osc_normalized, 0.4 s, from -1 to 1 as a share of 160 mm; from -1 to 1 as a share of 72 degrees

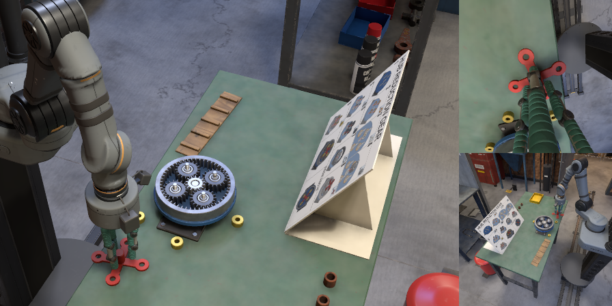R 392 -202 26, 0 -1 -100, -89 -47 0, 34. Base. Camera 858 -919 1135, -22 68 -70, 94 34 3

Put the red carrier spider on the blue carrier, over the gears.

[-0.001, 0.001, -0.003, 0.000, 0.000, 0.000, 0.79, 0.000, 0.000, 0.000]
